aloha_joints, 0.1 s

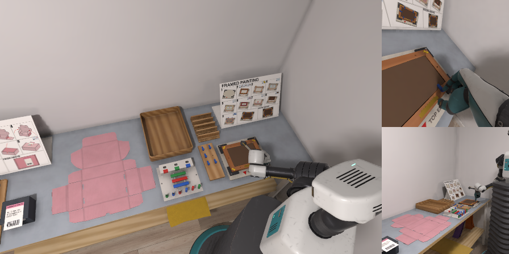R joints -36 35 116 2 -100 132, 146 -459 55, 2 3 -100, -43 -90 -3, 12, tips 15 27 124, 15 64 125, 6 43 74, -10 40 66, -21 39 59. Torso joints 450. Base. Camera 256 311 1292, 22 -53 -82, -89 -46 6
[-0.630, 0.608, 2.023, 0.031, -1.738, 2.299, 0.12, 0.015, 0.027, 0.124, 0.015, 0.064, 0.125, 0.006, 0.043, 0.074, -0.010, 0.040, 0.066, -0.021, 0.039, 0.059, 0.450, 0.000, 0.000, 0.000]

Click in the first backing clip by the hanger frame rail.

[-0.644, 0.632, 2.039, 0.071, -1.734, 2.318, 0.14, 0.015, 0.027, 0.124, 0.014, 0.069, 0.127, 0.006, 0.044, 0.074, -0.010, 0.040, 0.066, -0.021, 0.039, 0.059, 0.450, 0.000, 0.000, 0.000]
